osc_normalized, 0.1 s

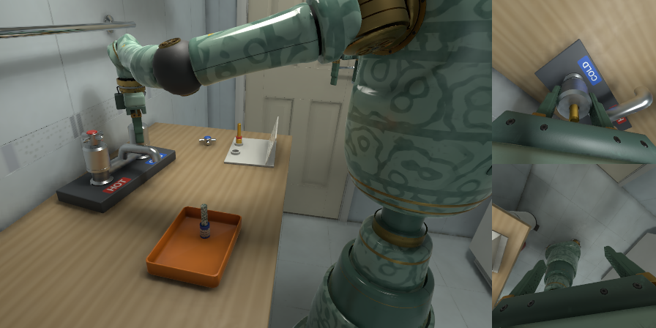R 414 -231 203, 0 0 -100, 0 -100 0, 110. L 528 480 98, 0 0 -100, -97 23 0, 51. Base. Camera -266 698 409, 72 -53 -45, -58 -81 3

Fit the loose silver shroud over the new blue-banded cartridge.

[0.000, 0.000, 0.000, 0.000, 0.000, 0.000, -1.00, 0.000, 0.000, 0.000, 0.000, 0.000, 0.000, 0.25, 0.000, 0.000, 0.000]
